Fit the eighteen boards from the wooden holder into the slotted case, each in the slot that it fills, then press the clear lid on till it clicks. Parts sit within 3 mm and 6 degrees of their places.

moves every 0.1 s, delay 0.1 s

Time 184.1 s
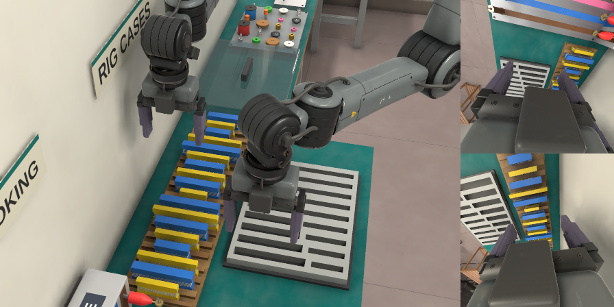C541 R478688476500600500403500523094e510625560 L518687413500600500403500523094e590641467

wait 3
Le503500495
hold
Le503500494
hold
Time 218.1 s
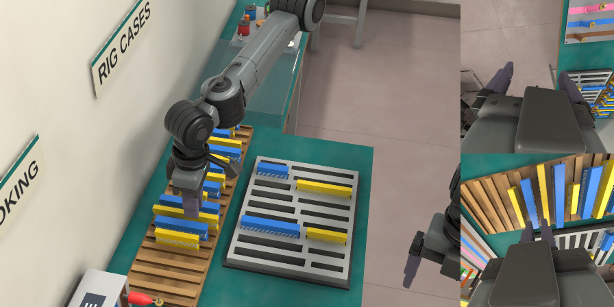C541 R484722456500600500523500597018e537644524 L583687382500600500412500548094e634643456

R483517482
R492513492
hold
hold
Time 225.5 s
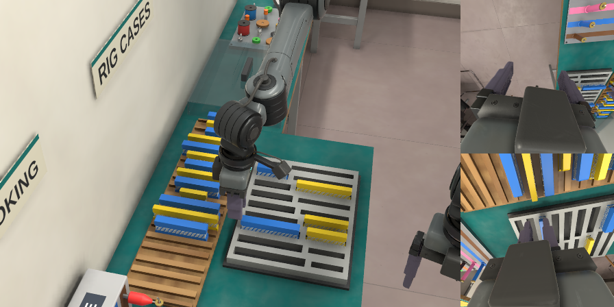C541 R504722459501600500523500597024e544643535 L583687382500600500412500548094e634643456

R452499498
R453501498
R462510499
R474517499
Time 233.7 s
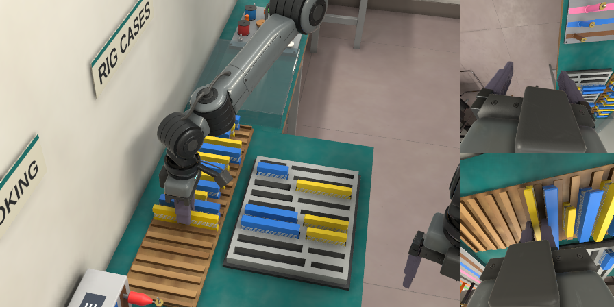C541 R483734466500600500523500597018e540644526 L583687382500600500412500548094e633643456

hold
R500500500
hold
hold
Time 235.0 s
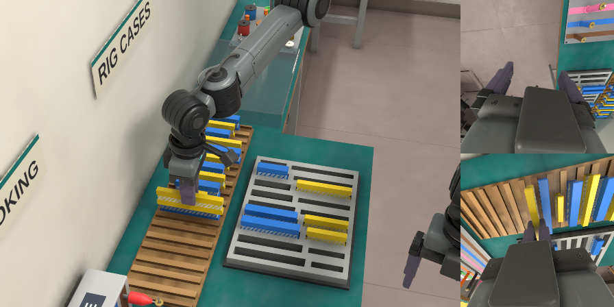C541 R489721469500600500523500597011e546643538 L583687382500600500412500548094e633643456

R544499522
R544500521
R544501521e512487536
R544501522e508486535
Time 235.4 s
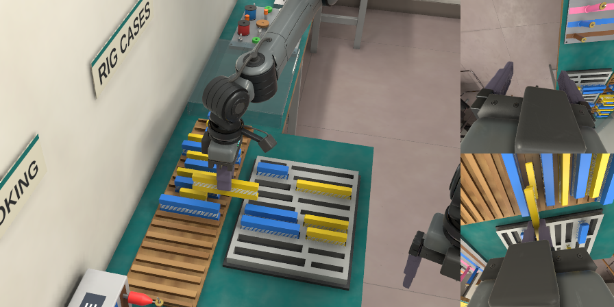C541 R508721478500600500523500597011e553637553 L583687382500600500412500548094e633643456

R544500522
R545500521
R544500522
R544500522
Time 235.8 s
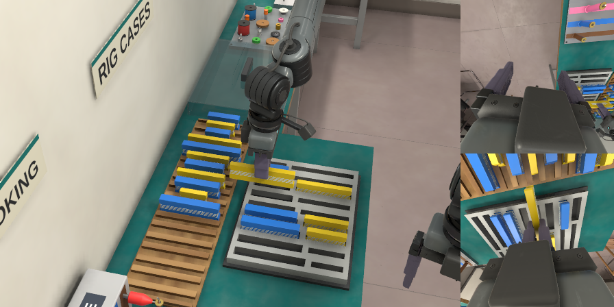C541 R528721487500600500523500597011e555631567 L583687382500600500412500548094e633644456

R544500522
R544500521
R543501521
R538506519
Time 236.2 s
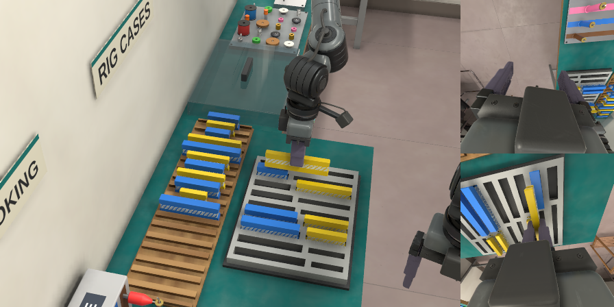C541 R547721497500600500523500597011e556625575 L583687382500600500412500548094e633644456

R530511515e506494505
R518516508
R507518503
R502512500
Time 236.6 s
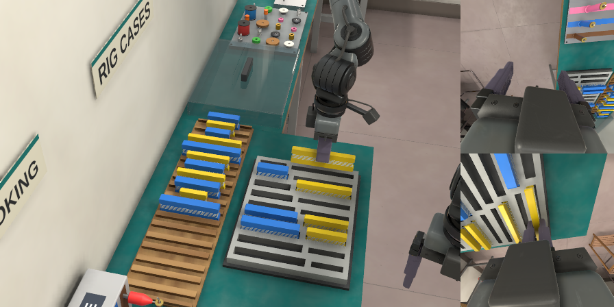C541 R558726502500600500523500597011e559624575 L583687382500600500412500548094e633644456

hold
hold
hold
hold
R500502500
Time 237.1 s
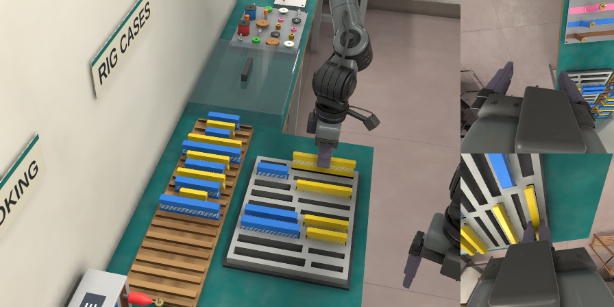C541 R559728502500600500523500597011e559624575 L583687382500600500412500548094e633644456

R500504500
R499507500
R499510500
R500510500
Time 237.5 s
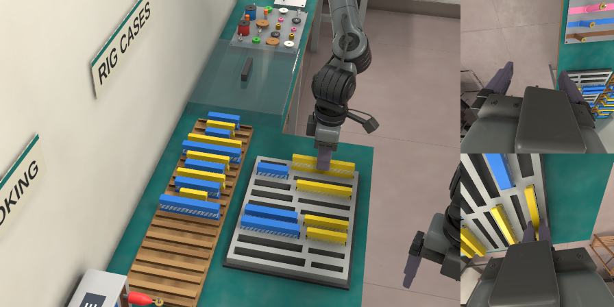C541 R559731502500600500523500597011e560625574 L583687382500600500412500548094e633644456

R501508500500500500510
R500505500500500500507
hold
hold
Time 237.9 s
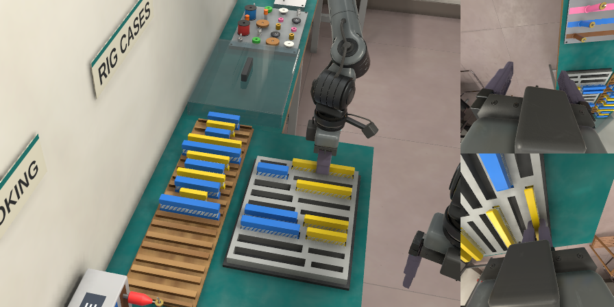C541 R559733503500600500523500597011e560625573 L583687382500600500412500548094e633643456

hold
hold
R500498500
R500489500
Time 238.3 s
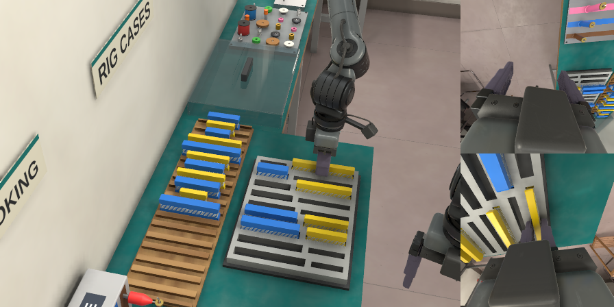C541 R559733502500600500523500597018e560625573 L583687382500600500412500548094e633644456

R499480500500500500506
R492475497
R481475493
R466484486
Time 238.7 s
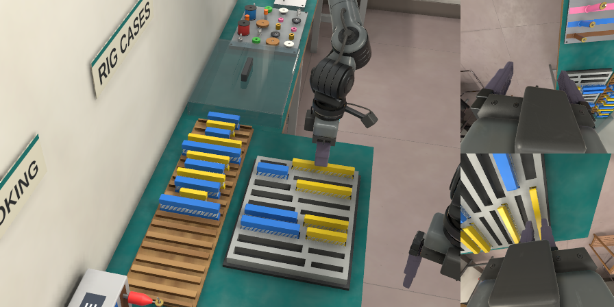C541 R555723501500600500523500597024e558624576 L583687382500600500412500548094e633644456

R456495482
R452500480
R451500480
R451500480
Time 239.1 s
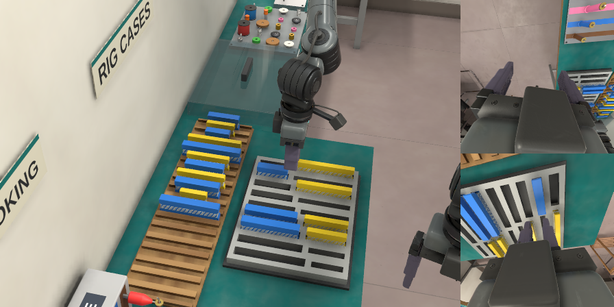C541 R534722493500600500523500597024e557629570 L583687382500600500412500548094e633644456

R451500481
R452500481
R452500480
R451499480
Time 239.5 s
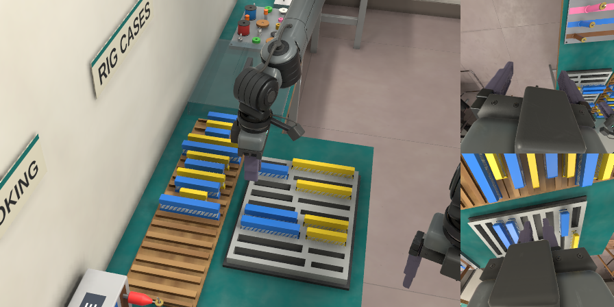C541 R513722484500600500523500597024e556635556 L583687382500600500412500548094e634644456

R451499480
R451500481
R453501481
R463509485
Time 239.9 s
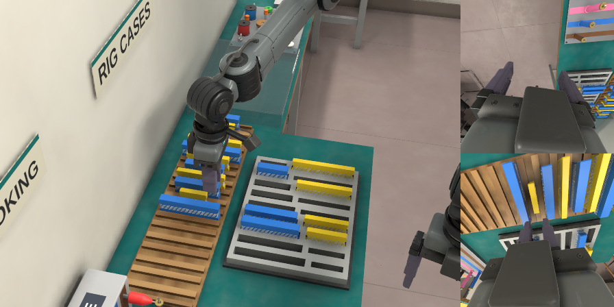C541 R491722476500600500523500597024e549642541 L583687382500600500412500548094e634644456

R475517490
R489514496
R496505499
hold
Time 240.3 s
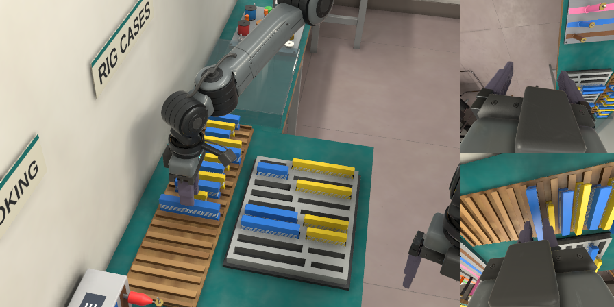C541 R484727473500600500523500597024e544643534 L583687382500600500412500548094e634644456

hold
R501508500
R501516500
R500516500
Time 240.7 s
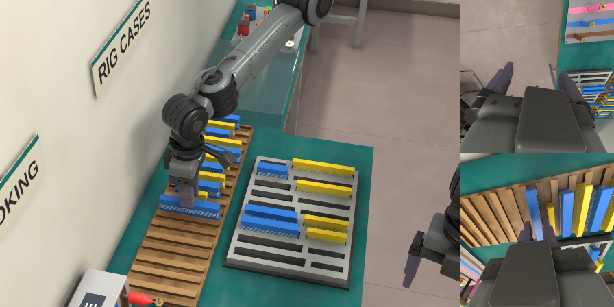C541 R485731474500600500523500597024e544643534 L583687382500600500412500548094e633644456

R500511500
R500506500
hold
hold
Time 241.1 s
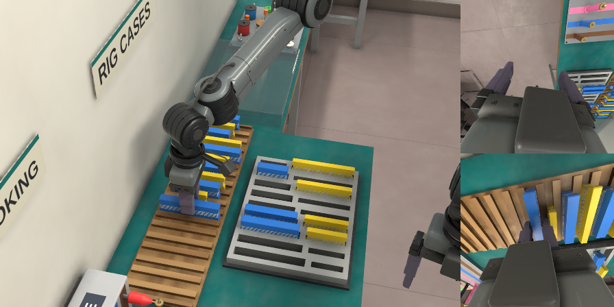C541 R484734473500600500523500597024e543644532 L583687382500600500412500548094e633644456

R500500500500500500476
hold
hold
hold
hold
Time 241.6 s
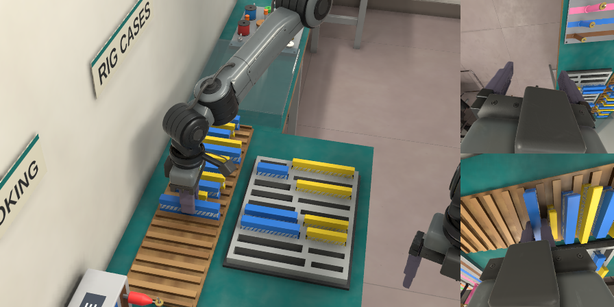C541 R485734474500600500523500597017e543644532 L583687382500600500412500548094e633644456

hold
R500498500
R500490500
R500481500
R503474499
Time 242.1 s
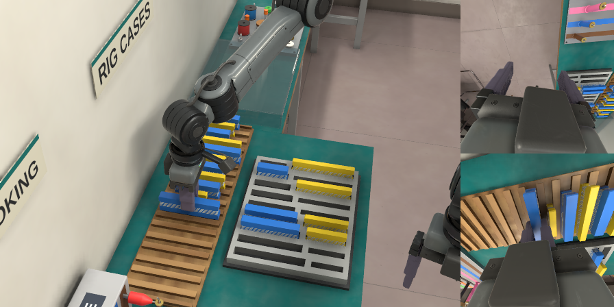C541 R485730474500600500523500597017e544643534 L583687382500600500412500548094e633644456

R507472496
R519480489
R531490482
R537496478
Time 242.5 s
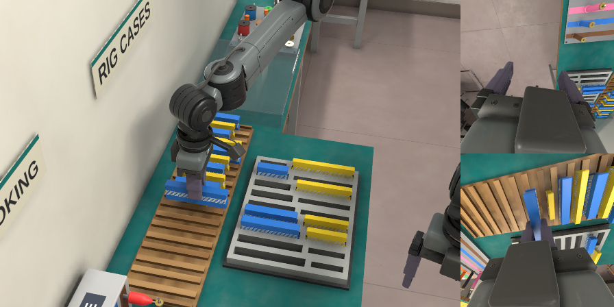C541 R493721469500600500523500597017e545643538 L583687382500600500412500548094e633644456

R538499478
R537500478
R537500478
R537500478
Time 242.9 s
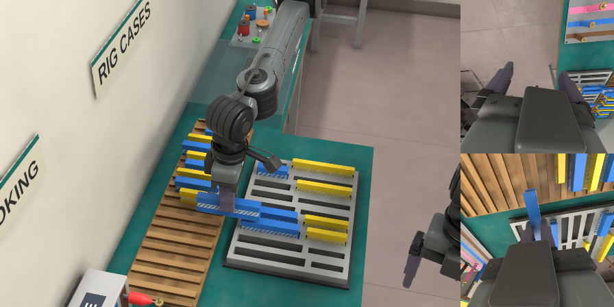C541 R509721459500600500523500597017e543643539 L583687382500600500412500548094e633644456

R537501479e492501494
R534505480
R528510484
R518515489
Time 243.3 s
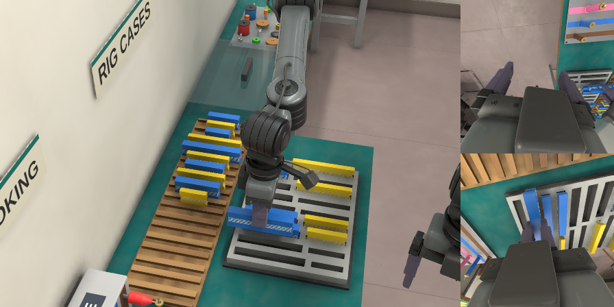C541 R524723450500600500523500597017e540644535 L583687382500600500412500548094e634643456

R508518496
R502512499
R500504500
hold
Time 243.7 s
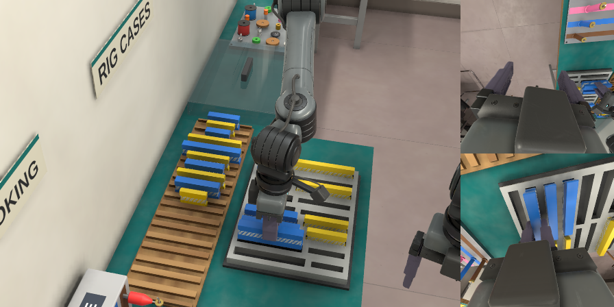C541 R526728449500600500523500597017e542644532 L583687382500600500412500548094e634643456

hold
R500502500
R500504500
R500507499
R500510499
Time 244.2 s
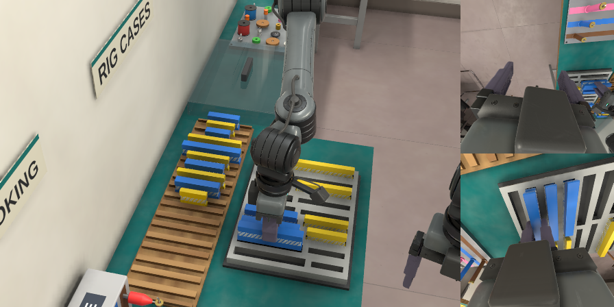C541 R526730449500600500523500597017e543644531 L583687382500600500412500548094e633643456

R500510500
R500508501500500500510
R499505500500500500507
hold
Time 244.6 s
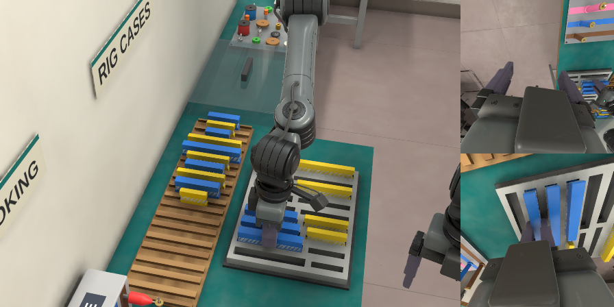C541 R526734449500600500523500597017e543644530 L583687382500600500412500548094e633643456

R500501500
hold
hold
R500498500
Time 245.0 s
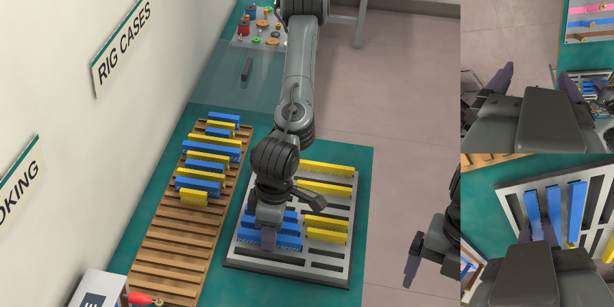C541 R526734449500600500523500597024e543644529 L583687382500600500412500548094e633643456

R500489500
R499479501500500500494
R492474507
R484475513
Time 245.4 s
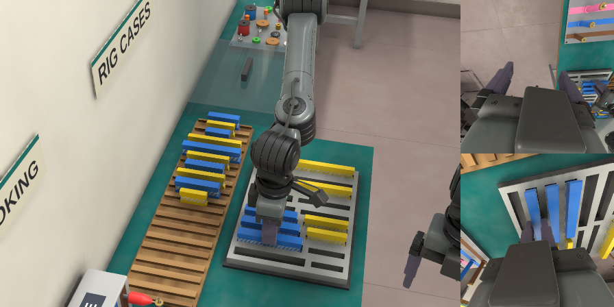C541 R525727450500600500523500597018e542644534 L583687382500600500412500548094e633643456

R474485520
R468496525
R465500528
R464500529
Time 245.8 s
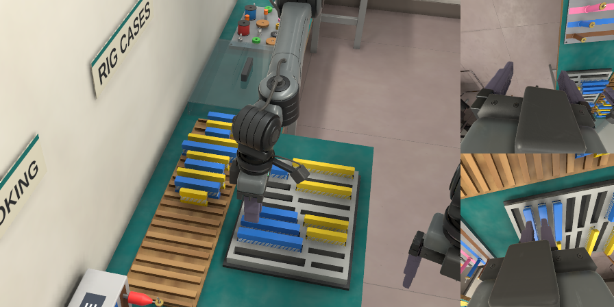C541 R513722459500600500523500597018e544642541 L583687382500600500412500548094e633643456

R463500529
R464500529
R464499528
R466502527
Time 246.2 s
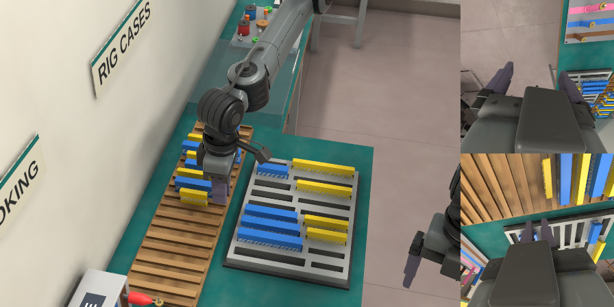C541 R497722472500600500523500597018e549641542 L583687382500600500412500548094e633643456

R472510522
R480517516
R490513508
R497505502
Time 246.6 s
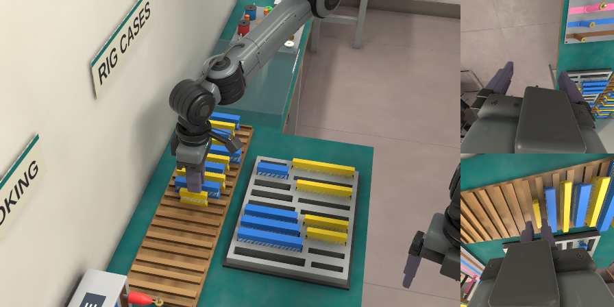C541 R487727481501600500523500597018e549642539 L583687382500600500412500548094e634643456

hold
hold
R500508500
R500516500e494501499
